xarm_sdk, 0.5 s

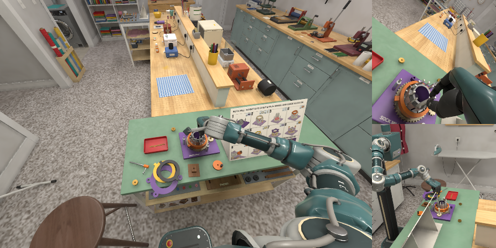R 525 -162 164, 8 0 -100, 100 -1 8, 0, tips 15 38 124, 16 57 126, 7 45 63, -10 42 56, -22 42 51. Base. Head -10 50. Camera 129 -18 731, 63 -11 -77, -18 -98 0
arm.set_servo_cartesian([524.8, -161.7, 164.0, 175.6, -0.1, 89.3])
arm.set_gripper_position(0)
arm.move_thumb(15.3, 38.2, 124.3)
arm.move_index(16.0, 56.6, 125.6)
arm.move_middle(6.5, 44.8, 63.1)
arm.move_ring(-10.4, 42.4, 55.8)
arm.move_little(-22.0, 42.0, 50.6)
base.move(0.0, 0.0, 0.0)
head.move(-10.1, 50.0)

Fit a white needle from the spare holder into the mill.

arm.set_servo_cartesian([523.7, -162.3, 151.2, 175.0, -0.1, 89.6])
arm.move_thumb(16.2, 46.7, 121.3)
arm.move_index(17.2, 48.5, 123.0)
arm.move_ring(-10.6, 42.6, 55.6)
arm.move_little(-21.4, 41.6, 50.7)
base.move(-0.1, 0.1, 0.0)
head.move(-10.0, 50.0)
